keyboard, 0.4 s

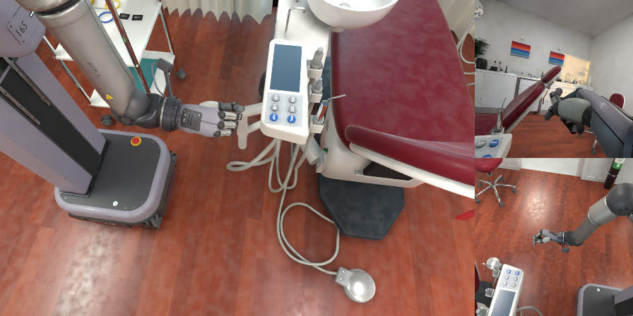R 0 487 328, 74 59 33, 64 -46 -61, 0, tips 36 70 71, 17 38 101, 5 34 54, -8 29 51. Camera 1411, 0 90 44, 100 0 0

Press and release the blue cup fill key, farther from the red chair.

> d52 f47 w56 k15 e1 j3 thumb -1 0 0 ring 0 2 -2
